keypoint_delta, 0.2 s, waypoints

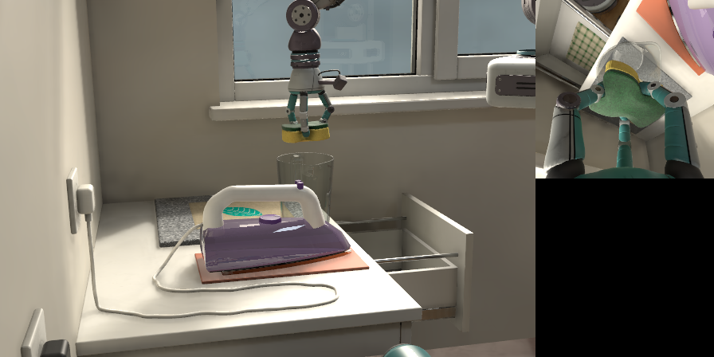R 78 214 1383, 3 100 0, -95 3 -30, 37, tips 0 -27 122, 21 12 123, -21 12 123. Camera 1232, 0 22 97, 100 2 0

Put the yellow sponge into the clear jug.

R499500504486501495514500505t500508498i487493495m513492495
